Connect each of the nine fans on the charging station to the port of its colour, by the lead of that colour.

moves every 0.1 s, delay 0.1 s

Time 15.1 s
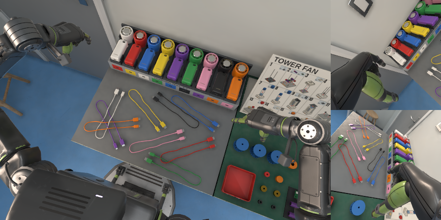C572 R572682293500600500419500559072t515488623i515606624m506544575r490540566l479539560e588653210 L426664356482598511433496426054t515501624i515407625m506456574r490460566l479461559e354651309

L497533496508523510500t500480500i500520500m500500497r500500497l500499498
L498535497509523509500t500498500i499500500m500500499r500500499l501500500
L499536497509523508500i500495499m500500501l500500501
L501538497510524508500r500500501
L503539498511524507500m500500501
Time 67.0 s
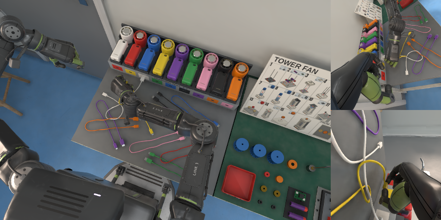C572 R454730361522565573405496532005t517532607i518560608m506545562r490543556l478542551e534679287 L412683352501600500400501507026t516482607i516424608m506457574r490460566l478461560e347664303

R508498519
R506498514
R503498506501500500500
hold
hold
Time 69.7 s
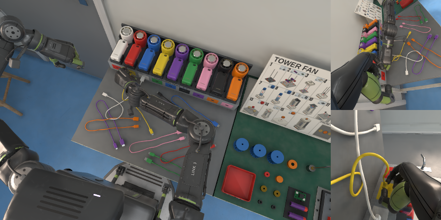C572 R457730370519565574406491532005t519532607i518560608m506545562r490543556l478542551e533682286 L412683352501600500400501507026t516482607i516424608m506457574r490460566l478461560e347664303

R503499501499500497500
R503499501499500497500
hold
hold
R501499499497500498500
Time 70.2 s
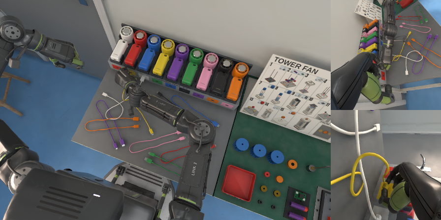C572 R457730370520565573405494532005t518533607i518560608m506545562r490543556l478542551e532680287 L412683352501600500400501507026t516482607i516424608m506457574r490460566l478461560e347664303

R500499497494499496500
R499499497
Rt501514493i503486492
R500498499t500510495i502490494m500501499l500500499
R501498500t500509496i502491495m500501500
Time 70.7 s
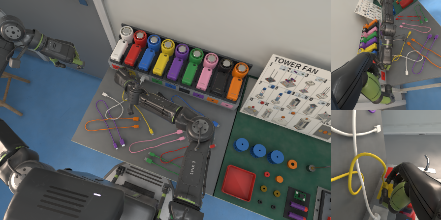C572 R457730369522568570405499531005t517533607i519560608m506545562r490543556l478542551e531676288 L412683352501600500400501507026t516482607i516424608m506457574r490460566l478461560e347664303

R501499501
R501499501
R502499501t501511495i502490494l500500501
R503499501t501513494i502488493m500499500
R502499501t501514493i502487492
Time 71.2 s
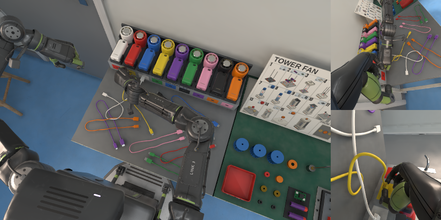C572 R457730370522568570405499531005t517532607i519560608m506546562r490543555l478542550e531676288 L412683352501600500400501507026t516482607i516424608m506457574r490460566l478461560e347664303

R500499501t501516492i501485491e496505501
R500500501501500504500t502518491i502484490l501500500e503515496
R501500500502500507500t502519490i499484490e507519494
R502499499501500501500
R503499500498500494500
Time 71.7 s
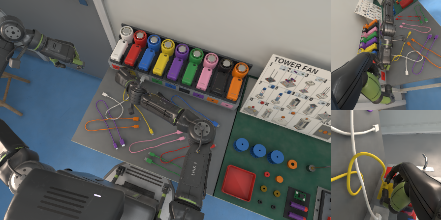C572 R457730370518568571405493531005t516532607i519560608m506545562r490543556l478542551e532680287 L412683352501600500400501507026t516482607i516424608m506457574r490460566l478461560e347664303

R501499501497500491500e489489505
R500499501497500492500t503517491i501485491e488497504
R501499501499500499500t503519489i502484489e495510500
R501500501502500505500e504521494
R502500500503500508500
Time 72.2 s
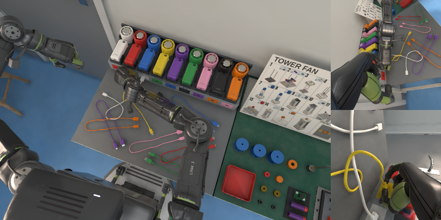C572 R457730370524569569405502531005t517532607i521559608m506545562r490543556l478542551e530682287 L412683352501600500400501507026t516482607i516424608m506457574r490460566l478461560e347664303

R503500501503500506500t503519490i502484490
R503500501501500501500
R503499501499501497500
R503499501499501497500
hold
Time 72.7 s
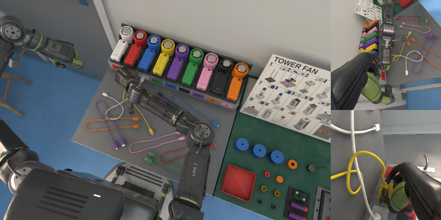C572 R457730370522568570405498531005t517532607i519560608m506545562r490543556l478542551e531684287 L412683352501600500400501507026t516482607i516424608m506457574r490460566l478461560e347664303

hold
R502499500500501504500
R501499499500502507500
R502499499499502502500
R502499499497501495500
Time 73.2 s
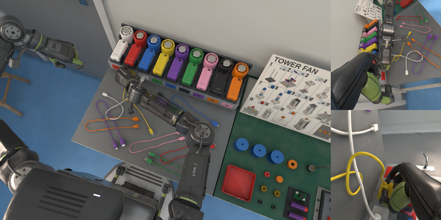C572 R457730370519569569406494533005t517533607i519560608m506545562r490543556l478542551e532685286 L412683352501600500400501507026t516482607i516424608m506457574r490460566l478461560e347664303

R501499500496500491500t502517490i502485491e488490506
R500499501497500491500t503519489i503484490e487497504
R500499501500500498500
R501499501502500506500
R503499500503500509500
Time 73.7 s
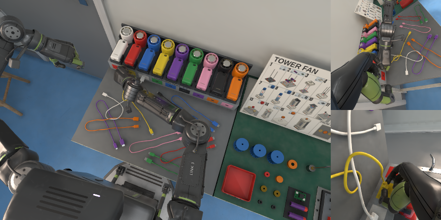C572 R457730370525570567406503533005t519532607i518560607m506545562r490543556l478542551e529685287 L412683352501600500400501507026t516482607i516424608m506457574r490460566l478461560e347664303

R504499500503500508500
R504500501501500502500
R504500501499501495500
R503500501498501495500
R503500502
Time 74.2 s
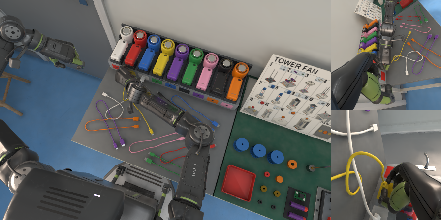C572 R457730370522570568405498533005t519532607i518560607m506545562r490543556l478542551e530686286 L412683352501600500400501507026t516482607i516424608m506457574r490460566l478461560e347664303

R504500502499500497500
R504500503499500495500
R505500503500501499500
R505499503501501503500
R505499502501500503500t499519490
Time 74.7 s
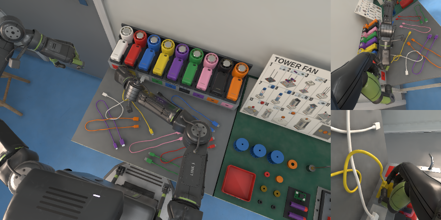C572 R457730371524570567406502533005t520533607i518560608m506545562r490543556l478542551e529685287 L412683352501600500400501507026t516482607i516424608m506457574r490460566l478461560e347664303

hold
hold
hold
hold
R502500500497500494500
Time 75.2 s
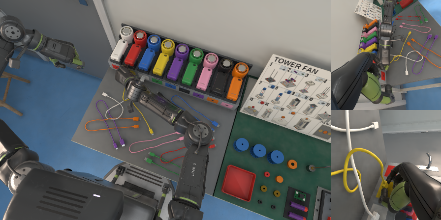C572 R457730371523570567405500532005t519533607i518561608m506545562r490543556l478542551e530685286 L412683352501600500400501507026t516482607i516424608m506457574r490460566l478461560e347664303

R501500498495499489500
R502499498497499496500
R503499499501500506500
R504499499504500510500t500516491
R503499500504500509500t501518490i504482489
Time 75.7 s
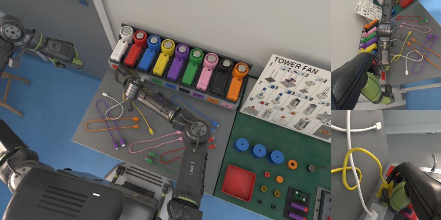C572 R458730371524571566405503531004t518533607i518561608m506545562r490543556l478542551e530684287 L412683352501600500400501507026t516482607i516424608m506457574r490460566l478461560e347664303

R502499501501501502500
R501498501498501494500
R501498502496500489500
R502498501497500490500
R504498501500500498500e498494502
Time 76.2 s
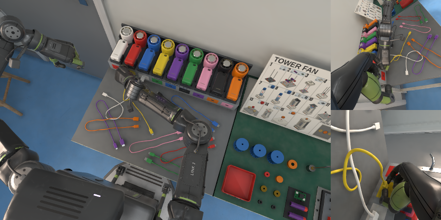C572 R458730371528571565405509531004t518533607i518561608m506545562r490543556l478542551e527681288 L412683352501600500400501507026t516482607i516424608m506457574r490460566l478461560e347664303

R505498501502500507500e509503497
R505498501503500509500
R504499501503501507500
R504499502501501501500
R503499502499501496500
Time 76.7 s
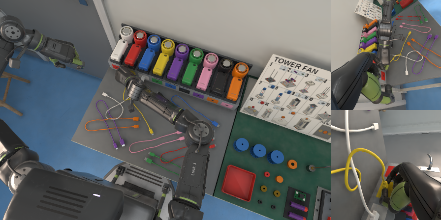C572 R458730371521572567405499531004t518533607i518561608m506545562r490543556l478542551e531684287 L412683352501600500400501507026t516482607i516424608m506457574r490460566l478461560e347664303

R504499503498501493500
R505499503498500494500
R506499504500500499500
R507500505502501503500
R507500505502501503500
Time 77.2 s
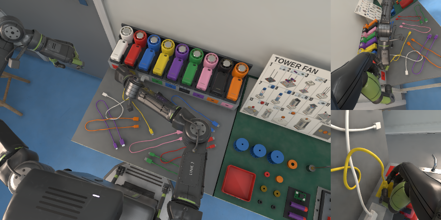C572 R458730371525572565405506531005t518533606i518561608m506545562r490543556l478542551e529682288 L412683352501600500400501507026t516482607i516424608m506457574r490460566l478461560e347664303

hold
hold
R504500501505501506500
R502499498508502510500
R502500497504501503500
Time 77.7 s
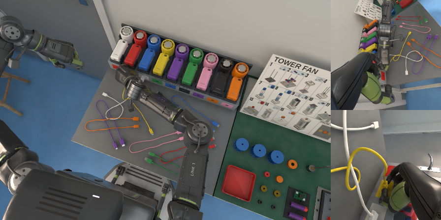C572 R458729371522570568405499531005t518533607i518561608m506545562r490543556l478542551e531684287 L412683352501600500400501507026t516482607i516424608m506457574r490460566l478461560e347664303

R502499498499501493500
R501499499496501488500
R500499500496500489500
R501499500499500498500e494503501
R501500500503500507500t501517491i504482488e504517494
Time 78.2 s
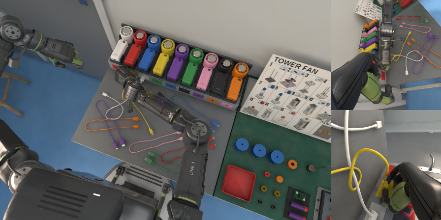C572 R458729371529568567406508532004t517533607i518561608m506545562r490543556l478542551e528684287 L412683352501600500400501507026t516482607i516424608m506457574r490460566l478461560e347664303

R503501500504500512500
R504501500504500511500
R503500501501500502500
R503500501498500493500
R502500501498501493500
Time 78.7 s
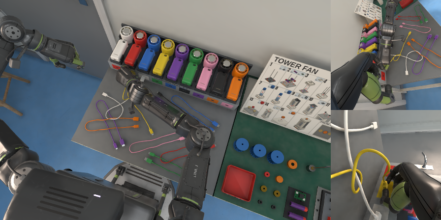C572 R458730371521569570405496532004t516533606i518561608m506545562r490543556l478542551e531687285 L412683352501600500400501507026t516482607i516424608m506457574r490460566l478461560e347664303

R502499502499501497500
R503499502499500497500
R504500503498500496500
R505500504500500499500
R506500504502500503500
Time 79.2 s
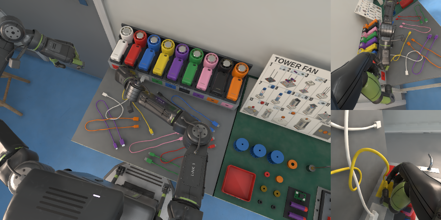C572 R458730371526569568405504532004t517533606i518561608m506545562r490543556l478542551e529685287 L412683352501600500400501507026t516482607i516424608m506457574r490460566l478461560e347664303

R506500504501501503500
hold
hold
hold
hold
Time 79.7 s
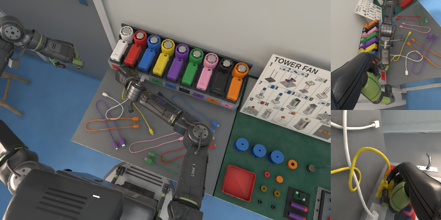C572 R458729372524569569405501532005t517533607i518561608m506545562r490543556l478542551e530686286 L412683352501600500400501507026t516482607i516424608m506457574r490460566l478461560e347664303

R502500495
R498500487
R494499481
R491497480t502515492i503483489
R494497487t502511495i503487492
